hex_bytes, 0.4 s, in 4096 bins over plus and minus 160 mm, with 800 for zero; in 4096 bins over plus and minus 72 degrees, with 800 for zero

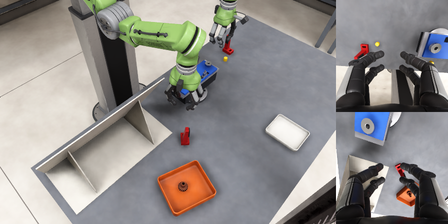R 56 678 562, 0 100 1, 90 1 -43, 36, tips 18 -26 147, 18 26 146, -18 25 146, -18 -25 146. L 224 677 892, 0 100 -1, -66 -1 -75, 35, tips 18 26 146, 18 -25 146, -18 -26 147, -18 26 147. Base. Camera 828, 0 80 60, 100 -1 0

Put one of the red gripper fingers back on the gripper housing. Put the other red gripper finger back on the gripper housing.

66B91284880180765FB7B8008008008008008008008008008008008006B649A8757FE7FD846B8F800800800800800800800800800800800800800800800
